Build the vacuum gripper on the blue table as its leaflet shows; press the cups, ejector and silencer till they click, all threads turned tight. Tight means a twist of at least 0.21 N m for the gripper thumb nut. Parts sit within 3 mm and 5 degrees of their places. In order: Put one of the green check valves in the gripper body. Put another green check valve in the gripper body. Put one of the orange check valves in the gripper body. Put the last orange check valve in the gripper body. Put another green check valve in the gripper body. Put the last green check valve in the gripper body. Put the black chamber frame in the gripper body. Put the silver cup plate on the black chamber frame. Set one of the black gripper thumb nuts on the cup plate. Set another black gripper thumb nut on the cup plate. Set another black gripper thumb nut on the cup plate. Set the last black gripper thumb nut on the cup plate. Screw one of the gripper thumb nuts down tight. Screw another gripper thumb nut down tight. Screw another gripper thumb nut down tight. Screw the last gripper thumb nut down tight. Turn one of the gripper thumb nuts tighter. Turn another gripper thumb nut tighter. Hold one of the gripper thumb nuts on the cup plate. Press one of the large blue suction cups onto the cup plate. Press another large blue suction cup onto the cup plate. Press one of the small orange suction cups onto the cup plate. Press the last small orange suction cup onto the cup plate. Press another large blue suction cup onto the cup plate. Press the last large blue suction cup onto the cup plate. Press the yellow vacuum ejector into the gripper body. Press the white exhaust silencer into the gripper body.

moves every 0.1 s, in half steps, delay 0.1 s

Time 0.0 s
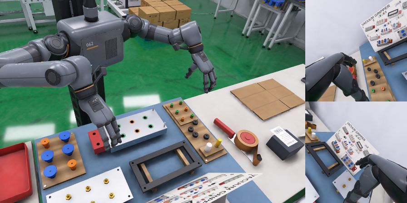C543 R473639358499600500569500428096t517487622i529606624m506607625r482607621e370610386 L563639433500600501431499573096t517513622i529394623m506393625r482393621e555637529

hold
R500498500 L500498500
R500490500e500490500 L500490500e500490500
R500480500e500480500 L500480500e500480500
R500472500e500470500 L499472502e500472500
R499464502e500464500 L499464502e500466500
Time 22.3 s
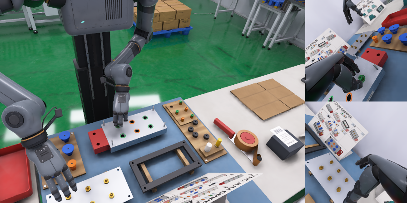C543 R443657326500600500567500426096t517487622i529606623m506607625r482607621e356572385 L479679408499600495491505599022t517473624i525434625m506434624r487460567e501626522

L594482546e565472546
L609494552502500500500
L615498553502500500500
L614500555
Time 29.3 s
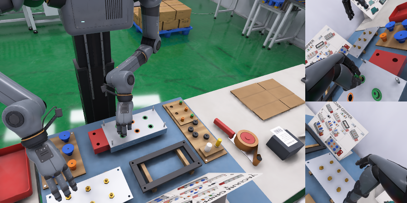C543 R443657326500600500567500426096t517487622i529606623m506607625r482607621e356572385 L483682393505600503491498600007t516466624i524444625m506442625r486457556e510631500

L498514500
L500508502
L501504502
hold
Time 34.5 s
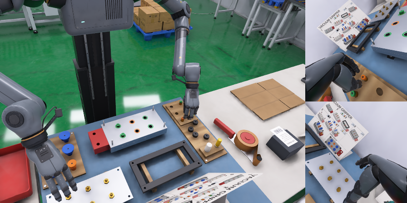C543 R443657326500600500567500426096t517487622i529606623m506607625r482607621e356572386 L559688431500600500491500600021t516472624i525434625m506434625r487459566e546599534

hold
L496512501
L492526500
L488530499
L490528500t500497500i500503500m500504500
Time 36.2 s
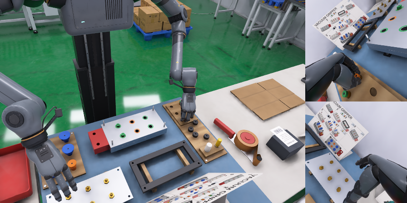C543 R443657326500600500567500426096t517487622i529606623m506607625r482607621e356572386 L557695431500600500491500600006t516465623i525441625m506443625r487459562e543604532

L500496500t502486495i499510497m500507497r500500497
L500482500
L498460500t502485495r500499497
L486430497
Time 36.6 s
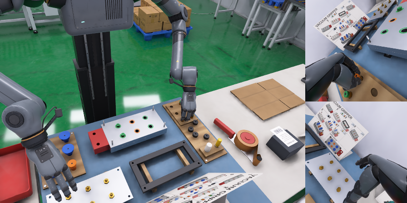C543 R443657326500600500567500426096t517487622i529606623m506607625r482607621e356572386 L557691431500600500491500600006t516465623i525441625m506443624r487459559e544602534

L467408492t502484495i499510496r500499498
L432414484t502483494i499511496m500507496r500499499
L401434475t502482493m500508496r500499499
L382462469i499511496
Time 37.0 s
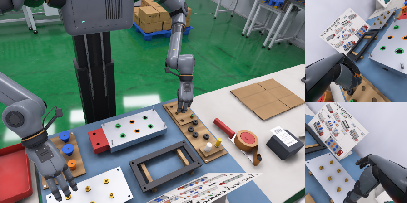C543 R443657326500600500567500426096t517487622i529606623m506607625r482607621e356572385 L544674428500600500491500600006t516465623i525441625m506443624r487458557e541600538

L372484466
L368494465
L368498465
L368502465
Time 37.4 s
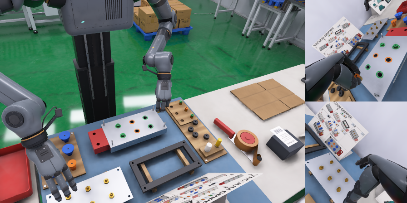C543 R443657326500600500567500426096t517487622i529606623m506607625r482607621e356572386 L516671421500600500491500600006t516465623i525441625m506443624r486457557e527615533

L374508469
L399522475
L432534482
L465534492
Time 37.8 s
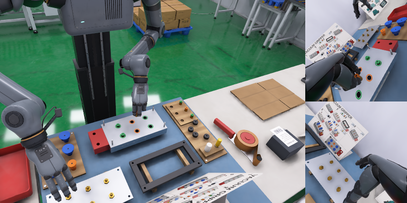C543 R443657326500600500567500426096t517487622i529606623m506607625r482607621e356572386 L494676415501600500491500600006t516465623i525441625m506443624r486457557e513623526

L488522497
L500512502
hold
L500502500
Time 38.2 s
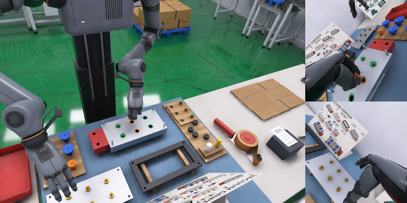C543 R443657326500600500567500426096t517487622i529606623m506607625r482607621e356572386 L492679415500600500491500600006t516465623i525441625m506443624r486457557e512624525

hold
L500500500
hold
hold
hold
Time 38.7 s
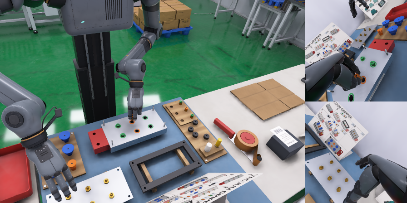C543 R443657326500600500567500426096t517487622i529606623m506607625r482607621e356572386 L492679415500600500491500600006t516465623i525441625m506443624r486457557e512624525

L500508502494500501500
L499516504487500503500
L499520504489500504500e501492515
L501518502
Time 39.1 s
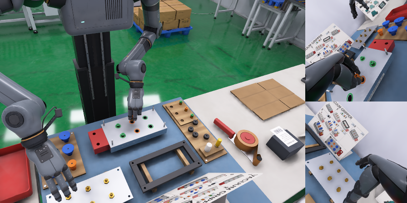C543 R443657326500600500567500426096t517487622i529606623m506607625r482607621e356572386 L492681415498600495491505599006t516465623i525441625m506443624r486457557e512623528

L502514500498500500500
L500508500
L500504500
L500502500
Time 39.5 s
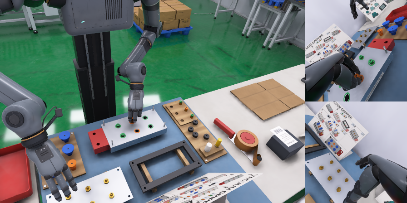C543 R443657326500600500567500426096t517487622i529606623m506607625r482607621e356572386 L492684415498600493491507599006t516465623i525441625m506443624r486457557e512623528

hold
hold
hold
hold
hold
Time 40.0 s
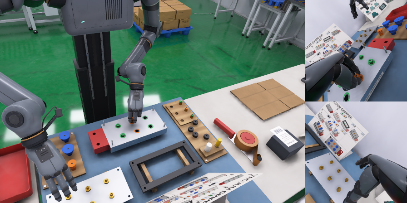C543 R443657326500600500567500426096t517487622i529606623m506607625r482607621e356572386 L492684415498600493491507599006t516465623i525441625m506443624r486457557e512623528

L500508500
L500514500
L500510500
L500504500t502487496i499509497m500505498
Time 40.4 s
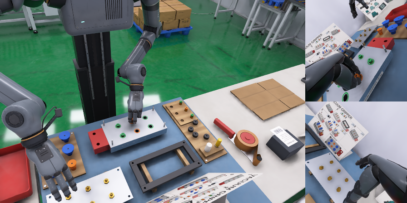C543 R443657326500600500567500426096t517487622i529606623m506607625r482607621e356572386 L492686415498600493491507599006t516465623i525441625m506443624r486457557e511623528

Lt500495499i500503499m500502499
Lt500501500i500499500m500499500
Lt500501500i500499500m500499500
Lt500502500i500498500m500498500
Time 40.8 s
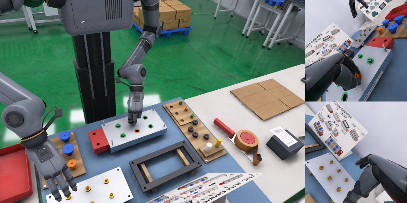C543 R443657326500600500567500426096t517487622i529606623m506607625r482607621e356572386 L492686415498600493491507599009t516466623i525440625m506442625r486457557e511623528

Lt500502500i500498500m500498500
Lt500506500i501494500m500493500r500501502
Lt501507500i501494499m500493499r500501505
Lt501508500i500497499m500495500r500501505
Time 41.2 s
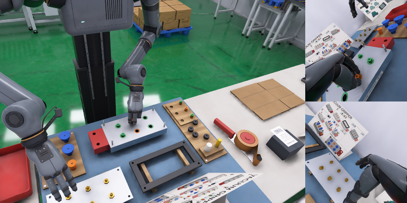C543 R443657326500600500567500426096t517487622i529606623m506607625r482607621e356572386 L492686415498600493491507599016t516469623i525436625m506437625r487458558e511623528

Lt501506500r500501506
Lt500505500i500501500r500501505
Lt500503501r500501504
hold
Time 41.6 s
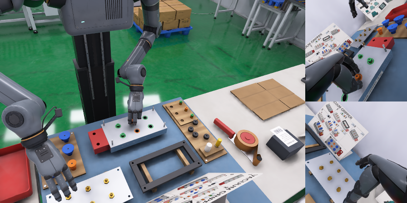C543 R443657326500600500567500426096t517487622i529606623m506607625r482607621e356572386 L492686415498600493491507599024t517475623i525434624m506434625r487460565e511623528

Lt500501501r500500501
Lr500500501
L502498500
L501484502t500500501
L503466503t500499500
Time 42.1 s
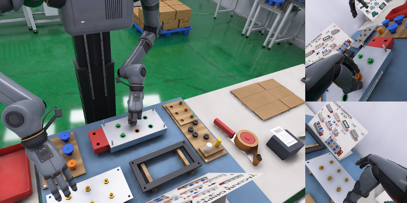C543 R443657326500600500567500426096t517487622i529606623m506607625r482607621e356572386 L492684415498600493491507599025t517476624i525434624m506434625r487460567e511623528

L522452511t500497500
L548450521
L582466537502500500500
L607486552504500499500t500499500
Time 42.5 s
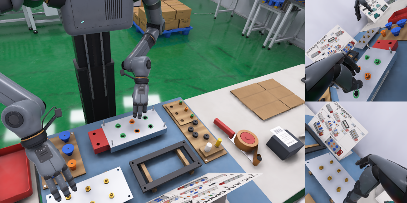C543 R443657326500600500567500426096t517487622i529606623m506607625r482607621e356572386 L502675420498600494491506599022t517473624i525434624m506434625r487460567e519617534

L620498559504500499500
L622500559e579418541
L622500557502500499500
L620500557504500499500
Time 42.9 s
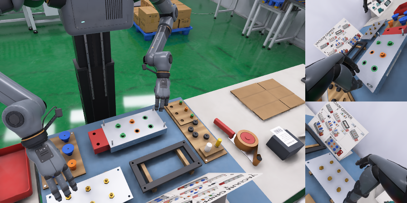C543 R443657326500600500567500426096t517487622i529606623m506607625r482607621e356572386 L529675432499600496491504600022t517473624i525434624m506434625r487460567e536600543

L622502559504500499500
L620506557504500499500
L616518556
L609532552502498499500
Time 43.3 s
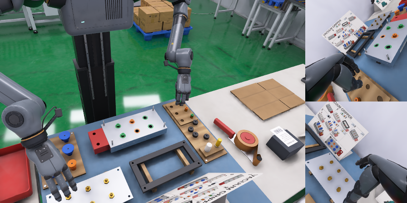C543 R443657326500600500567500426096t517487622i529606623m506607625r482607621e356572386 L554677445499600498492501600022t517473624i525434624m506434625r487460567e548581544

L580546537
L546554521502500499500
L519542508
L505524503
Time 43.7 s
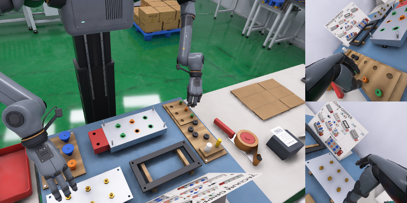C543 R443657326500600500567500426096t517487622i529606623m506607625r482607621e356572386 L567686450499600500491500600022t517473624i525434624m506434625r487460567e552581541

L500512500
hold
hold
hold
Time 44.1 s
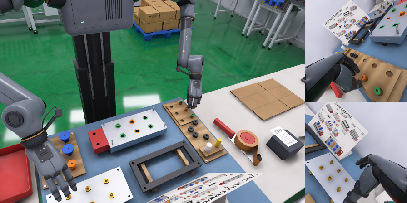C543 R443657326500600500567500426096t517487622i529606623m506607625r482607621e356572386 L567688450500600500491500600022t517473624i525434624m506434625r487460567e551582540

hold
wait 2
L494512501
L489526502
L488530499
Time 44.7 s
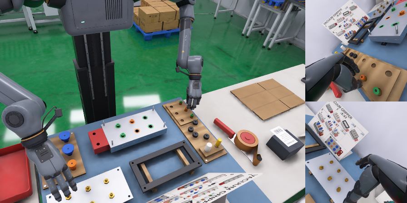C543 R443657326500600500567500426096t517487622i529606623m506607625r482607621e356572386 L566691451500600500491500600022t517473624i525434624m506434625r487460567e550585540

L490526500t500496500i500502500m500503500
L494518501t500494500i500504500m500505500
L498508500t500494500i500504500m500505500
L500502500t500494500i500504500m500505500
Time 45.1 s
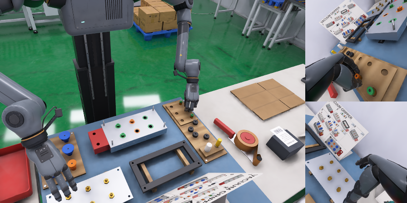C543 R443657326500600500567500426096t517487622i529606623m506607625r482607621e356572386 L564695450500600500491500600013t517468624i525437624m506438625r487460567e548589540

Lt500494500i500504500m500505500
Lt500498500i500505500m500505500
Lt500496498i500502499m500502499
Lt501488496i500504498m500504497r500500498
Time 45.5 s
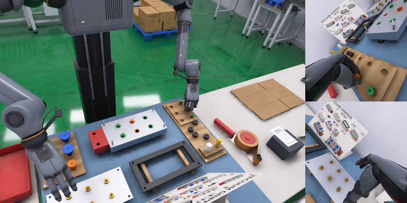C543 R443657326500600500567500426096t517487622i529606623m506607625r482607621e356572386 L564695450500600500491500600009t517466624i525440625m506442625r487460567e548589540

Lt502480493i499507497m500507496r500500497
Lt502479492i499509497m500508496
Lt502481493i499510497r500500497
Lm500509496r500500497
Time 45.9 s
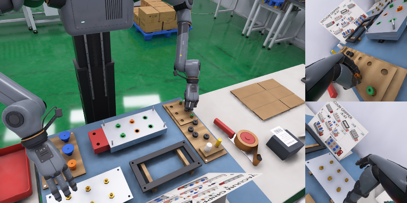C543 R443657326500600500567500426096t517487622i529606623m506607625r482607621e356572386 L564695451500600500491500600006t517463623i525439625m506441624r487460564e548589540

Li499511496
L500498500r500500497
L500482500
L498460500
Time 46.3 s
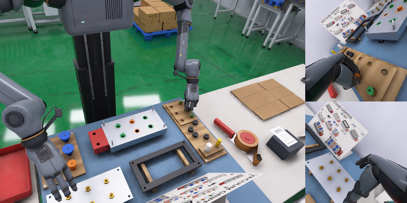C543 R443657326500600500567500426096t517487622i529606623m506607625r482607621e356572386 L564693450500600500491500600006t517463623i525439624m506442624r487460560e549588540

L487430493r500499497
L473408482
L446414459
L417436440
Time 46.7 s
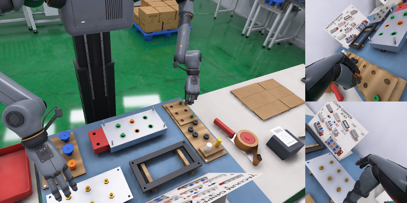C543 R443657326500600500567500426096t517487622i529606623m506607625r482607621e356572385 L558677446500600500491500600006t517463623i525439624m506442624r487459557e550579544

L402462426r500499499
L395482420
L392494417
L392496417e468600441
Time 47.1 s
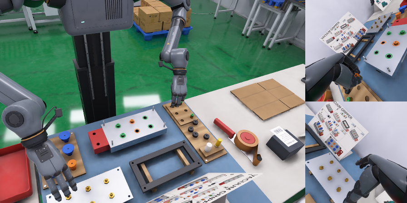C543 R443657326500600500567500426096t517487622i529606623m506607625r482607621e356572386 L536672429500600500491500600006t517463623i525439624m506442624r487458556e544597538

L392498417
L392500417
L391502419
L395506422
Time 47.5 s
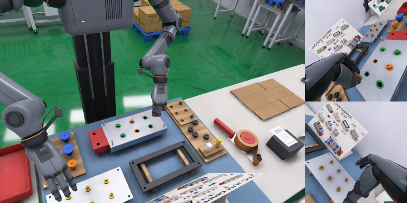C543 R443657326500600500567500426096t517487622i529606623m506607625r482607621e356572386 L512672412500600500491500600006t517463623i525439624m506442624r486458556e534617522

L417520440
L444534458
L472532479
L491520494
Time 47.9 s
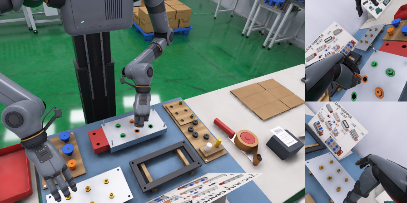C543 R443657326500600500567500426096t517487622i529606623m506607625r482607621e356572386 L499677401500600500491500600006t517463623i525439624m506442624r486458556e526625511

L500512502
hold
L500502500
hold
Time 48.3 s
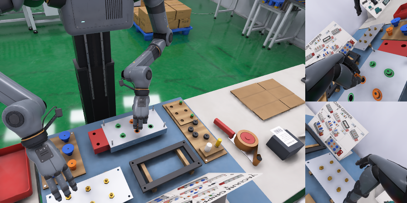C543 R443657326500600500567500426096t517487622i529606623m506607625r482607621e356572386 L499679402500600500491500600006t517463623i525439624m506442624r486458556e525625511

hold
hold
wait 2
L501510502494500499500
L503520507488500497500
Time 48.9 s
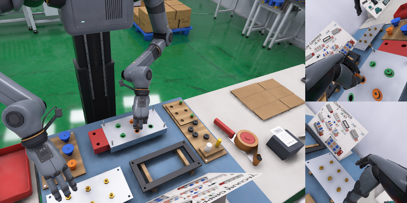C543 R443657326500600500567500426096t517487622i529606623m506607625r482607621e356572386 L499679401500600499491501600006t517463623i525439624m506442624r486458556e525625512

L501522506
L500518502
L500512500
hold
